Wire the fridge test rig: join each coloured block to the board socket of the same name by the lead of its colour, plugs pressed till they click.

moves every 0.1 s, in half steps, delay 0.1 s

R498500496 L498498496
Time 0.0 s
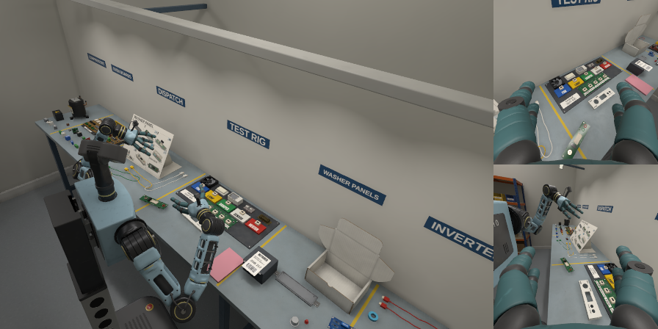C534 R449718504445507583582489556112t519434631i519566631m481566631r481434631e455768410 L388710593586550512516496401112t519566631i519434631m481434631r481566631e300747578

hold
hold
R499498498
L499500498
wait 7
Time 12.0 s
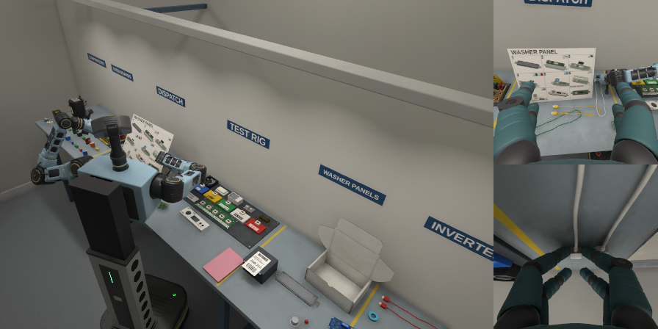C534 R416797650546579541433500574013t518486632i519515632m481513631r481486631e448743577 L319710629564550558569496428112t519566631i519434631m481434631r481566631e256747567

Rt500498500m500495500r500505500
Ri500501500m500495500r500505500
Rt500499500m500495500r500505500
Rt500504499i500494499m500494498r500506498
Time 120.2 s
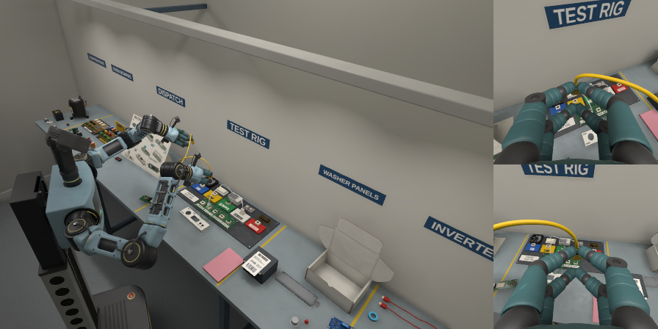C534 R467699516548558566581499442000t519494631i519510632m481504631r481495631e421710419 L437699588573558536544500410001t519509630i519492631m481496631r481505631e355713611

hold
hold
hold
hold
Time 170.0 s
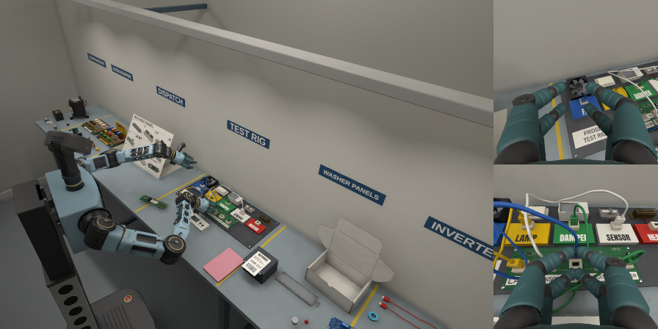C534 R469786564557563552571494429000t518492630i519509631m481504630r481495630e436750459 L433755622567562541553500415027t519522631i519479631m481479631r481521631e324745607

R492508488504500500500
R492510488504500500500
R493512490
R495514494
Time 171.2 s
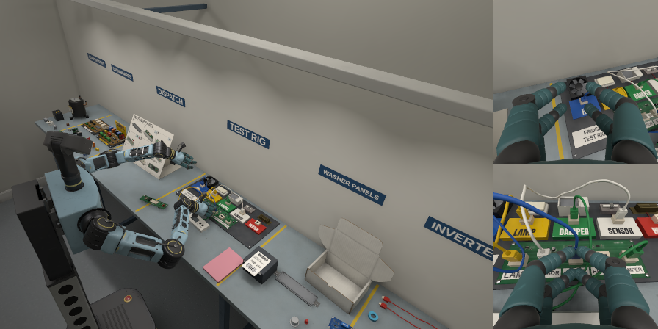C534 R468791562558561554571496429000t518492630i519509631m481504630r481495630e436753456 L433755622567562541553500415027t519522631i519479631m481479631r481521631e324745607

R501528502
hold
hold
hold
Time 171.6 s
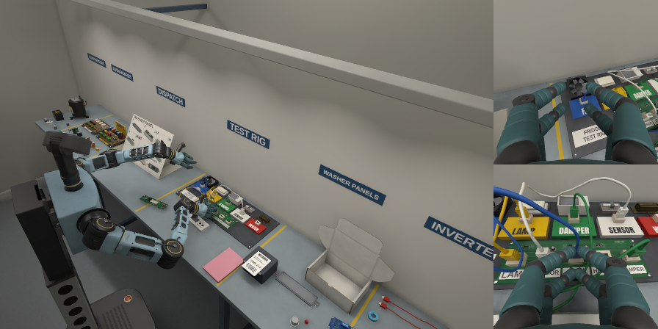C534 R468792562558560554571496429000t519493630i519509632m481504630r481495630e435754456 L433755622567562541553500415027t519522631i519479631m481479631r481521631e324745607

L500500500
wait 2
R500508500498500501500t500521488i500464475m500469476r500531477 L498494496t500501500i500498500m500498500r500502500
R499500498502500499500t500510494i500478486m500483488r500518488 L496486491502502499500
Rt500494500i500500497m500505498r500496498 L491474487502504499500
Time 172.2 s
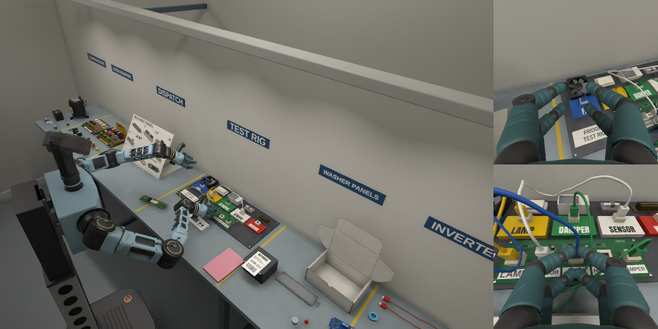C534 R468792562559560555571495429000t519493630i519509632m481504630r481495630e435754456 L433755622567562541553500415028t519522631i519478631m481478631r481522631e324745607

R496496495t500486502i500512500m500517501r500484501 L486464480
R487480486t500484502i500514500m500519501 L482456477501506497500
R473458473t500486502i500516501m500519502 L481454474501506497500e491482509
R464426458t500495500i500508500 L481452474501506497500
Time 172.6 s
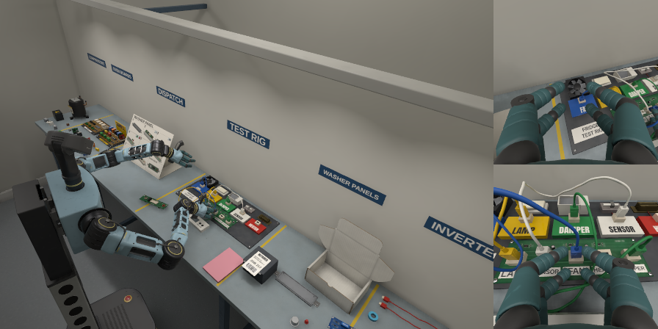C534 R467792562559559555570496429023t519480631i519519631m481518630r481482631e435754455 L431750619568561540551500414030t519523631i519477631m481477631r481523631e323744607

R458398447500498500500t500501500i500501500m500503500e520462455 L481454471499506498500
R463378442502498499500t500502500m500498500e523452451 L482454473500506500500
R466366443502496499500e524446453 L482454473500506500500
R471360445e522444458 L482454473502506499500
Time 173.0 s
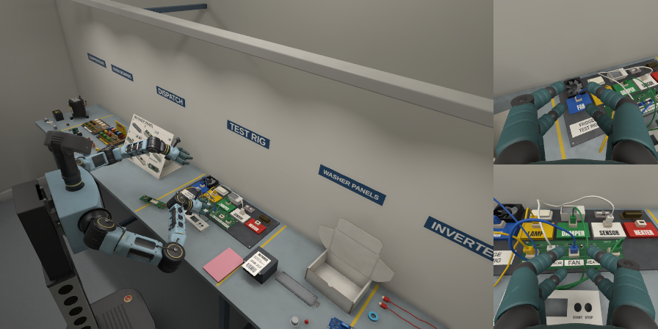C534 R461777554558559556571496430028t519478631i519522631m481524631r481479631e438750449 L429743615570560538548500412030t519523631i519477631m481477631r481523631e321741609

R474356446503496501500e518444464 L481454474501506497500
R475354450e517440472 L481454474501506497500
R478352451503496501500 L481454476501506497500
R481350452 L483454475502506499500
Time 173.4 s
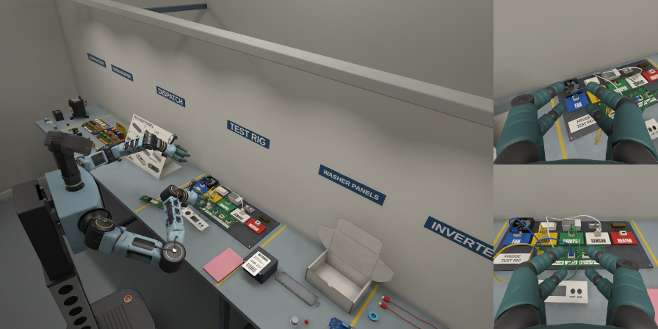C534 R457756547557558558572497431027t519478631i519522631m481522631r481479631e441741442 L426736612572559536545500411030t519523631i519477631m481477631r481523631e321739609

R483350452502494499500 L481454476502506499500
R483350452 L481454474502506499500
R482350453503494501500e508438494 L481456474499506498500
R482350453e508436498 L481454474499506498500
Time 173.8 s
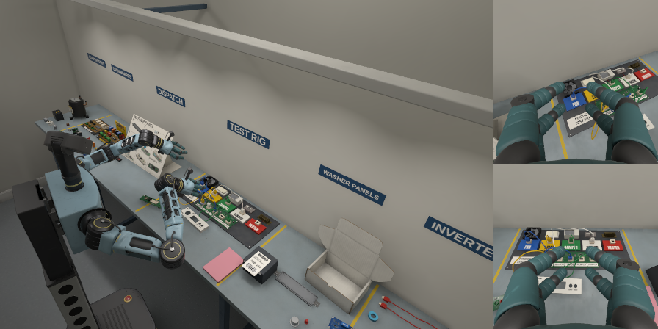C534 R455733540556558560574498433027t519478631i519522631m481522631r481479631e442733439 L423729608573559534542500409030t519523631i519477631m481477631r481523631e321737610

R482352453503496501500e506432499 L483454475501506497500
R482356453503496501500 L483456475502506499500
R481368456 L484460477502506499500
R482392462503496501500 L486466480
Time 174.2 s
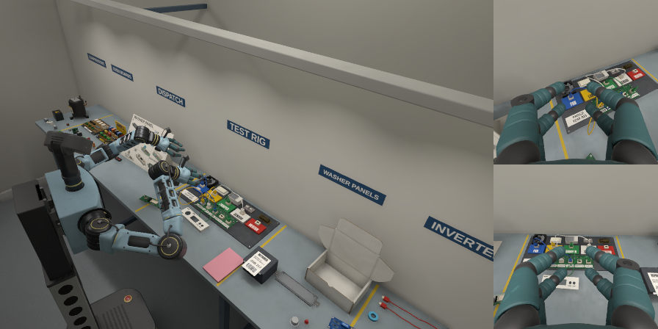C534 R453711533554557562575499434027t519478631i519522631m481522631r481479631e443723439 L421723604575558532539500408030t519523631i519477631m481477631r481523631e322735611

R486418471 L488474486499504498500
R489450481
hold
R496490495
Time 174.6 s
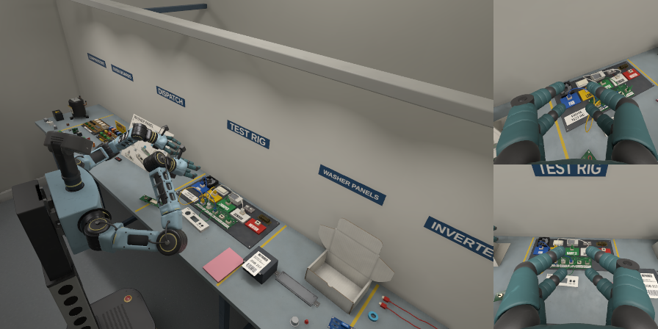C534 R451699529553557563576500435027t519478631i519522631m481522631r481479631e443717440 L420719602576557531538500407030t519523631i519477631m481477631r481523631e322733611

hold
hold
hold
B500499500
B500495501
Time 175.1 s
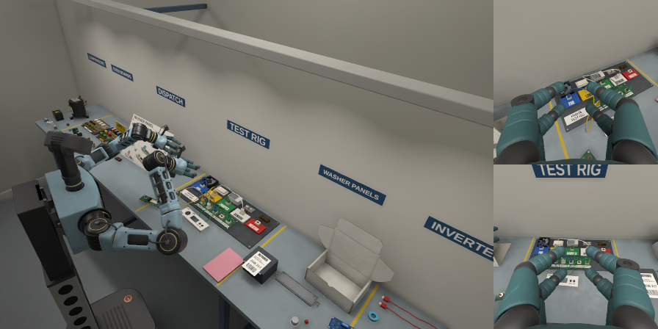C534 R450698529553557563576500435027t519478631i519522631m481522631r481479631e443716440 L420719602576557530537500407030t519523631i519477631m481477631r481523631e322733611

B500489503
L500498496 B501483505
B501477506
B501471507
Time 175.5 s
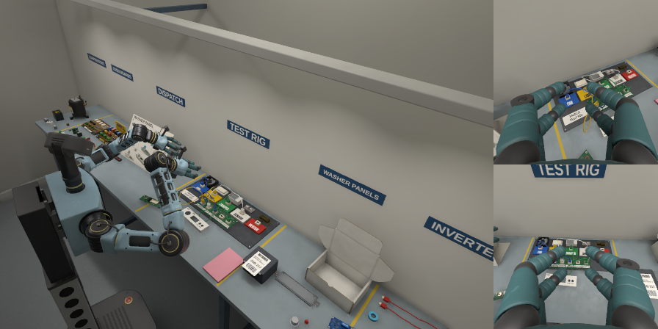C534 R453698526553557563577500436027t519478631i519522631m481522631r481479631e446716438 L421719600576557531538499408030t519523631i519477631m481477631r481523631e323733608

B500465508
B501460509
B501455511
L500498496 B502450512
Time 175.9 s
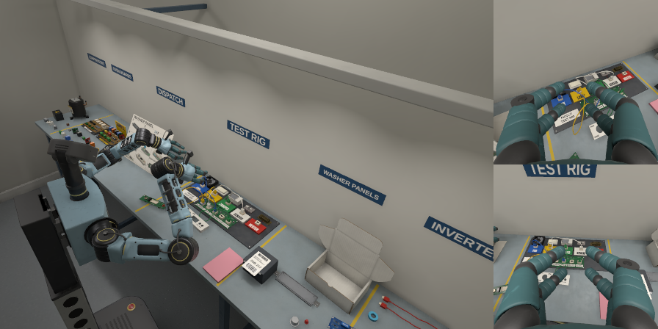C534 R461698517551557565578500438027t519478631i519522631m481522631r481479631e456716430 L428719590575557533540499409030t519523631i519477631m481477631r481523631e329733597

B501446513
B502442514
B502439515
B502435515
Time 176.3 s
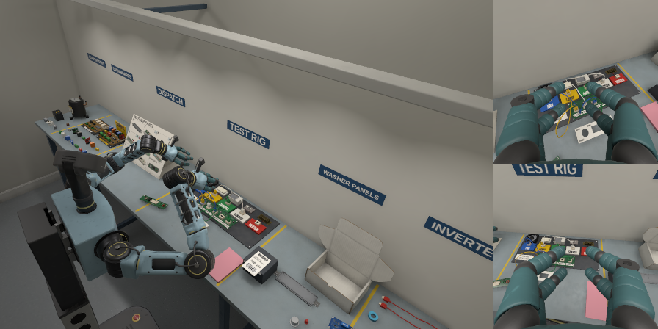C534 R474698505548557566581500441027t519478631i519522631m481522631r481479631e471716417 L438719576574557536544499410030t519523631i519477631m481477631r481523631e339733579

B502433516
B502430517
B502429517
B502428517
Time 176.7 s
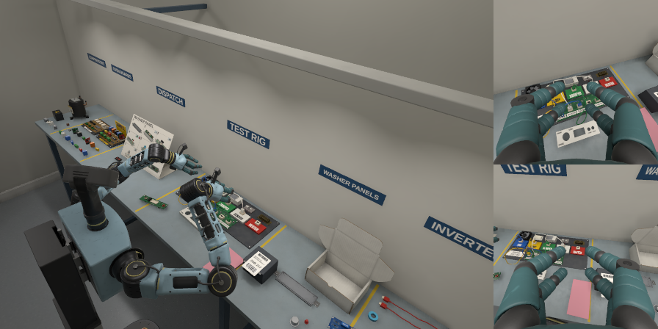C534 R490698489545557569584500445027t519478631i519522631m481522631r481479631e491716402 L451719558572557539548500412030t519523631i519477631m481477631r481523631e351733558

B503427517
B503427518
B503427518
B502428517
